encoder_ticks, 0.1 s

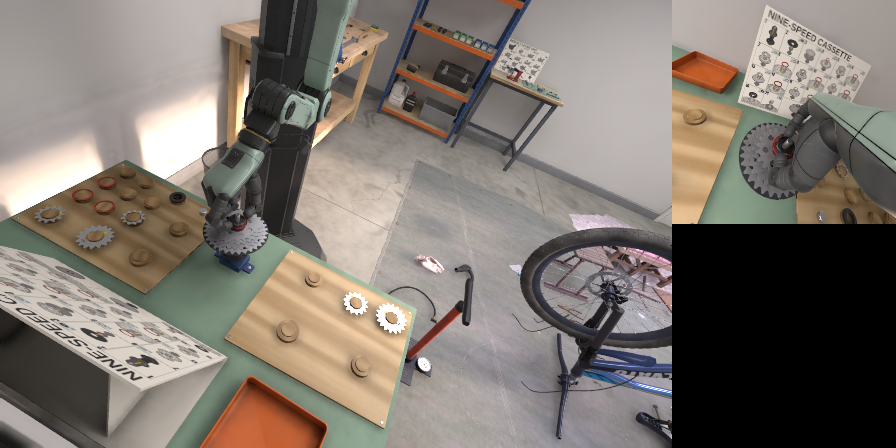R joints 42 -4 120 -6 -77 25, 440 -313 131, 17 5 -98, 44 -90 3, 19, tips 22 29 129, 23 82 131, 8 53 81, -13 50 72. Torso joints 754. Base. Camera 900 -448 637, -55 48 -68, 43 87 26
2524,2007,3410,1979,1174,2331,19,22,29,129,23,82,131,8,53,81,-13,50,72,754,0,0,2048

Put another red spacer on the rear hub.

2524,2004,3403,1979,1184,2332,16,22,30,128,23,79,130,8,53,81,-13,50,72,754,0,0,2048
